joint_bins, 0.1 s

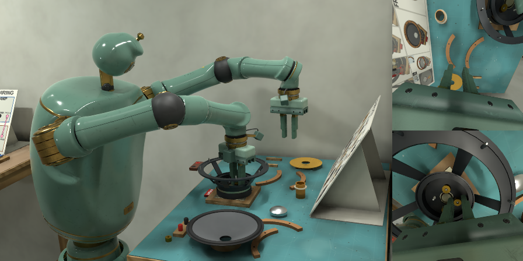R joints 123 -10 -113 74 -90 85 166, 499 101 58, 0 0 -100, 91 -41 0, 18. L joints 127 38 -108 73 144 -111 -32, 621 284 165, 0 0 -100, -98 18 0, 22. Torso joints 191. Base. Camera 939 -1210 616, -38 88 -27, 92 38 -7

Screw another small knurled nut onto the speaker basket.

130 129 129 128 129 131 121 70 128 128 128 128 128 128 128 52 128 128 128 128
